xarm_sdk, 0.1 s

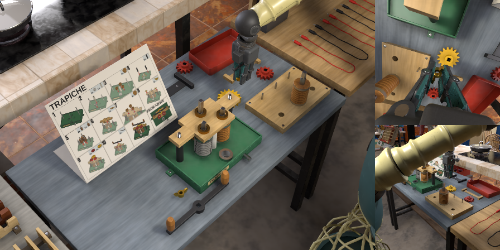R 708 -72 125, 0 1 -100, 99 -14 0, 18. Base. Camera 43 1128 1407, 40 -52 -75, -80 -60 0
arm.set_servo_cartesian([708.4, -72.1, 124.5, -180.0, -0.6, 82.0])
arm.set_gripper_position(137)
base.move(0.0, 0.0, 0.0)

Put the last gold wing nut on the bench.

arm.set_servo_cartesian([719.2, -113.7, 94.8, -180.2, -0.4, 81.8])
arm.set_gripper_position(0)
